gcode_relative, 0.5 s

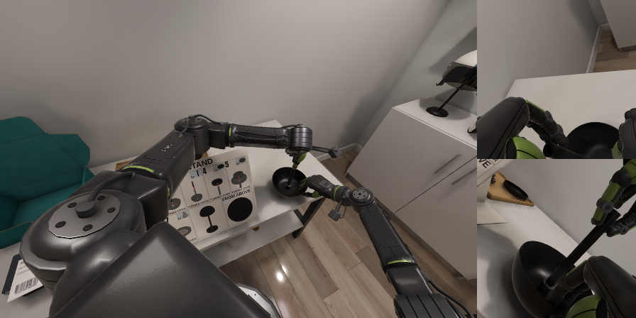R 571 69 50, 10 35 -93, 25 90 36, 0, tips 14 38 124, 23 50 124, 6 52 126, -10 43 56, -22 41 51. L 584 141 171, 0 -1 -100, -97 -24 0, 17, tips 16 -30 124, 23 -59 124, 6 -65 125, -10 -43 56, -22 -42 51. Base. Head 37 46. Camera 89 50 674, 55 41 -73, 60 -80 0

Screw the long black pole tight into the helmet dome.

T1 G91 G1 X0.2 Y-0.5 Z-0.1 A0.0 B0.0 C0.0 S0.5
T2 G91 G1 X3.0 Y1.1 Z1.7 A-0.1 B-0.2 C60.1 S16.1
T2 M100 (thumb) -1.3 -1.7 1.0
T2 M100 (index) 1.0 -2.0 1.1
T2 M100 (middle) 0.0 2.8 0.0
T2 M100 (ring) 0.5 1.5 5.3
T2 M100 (little) 0.7 2.0 5.1
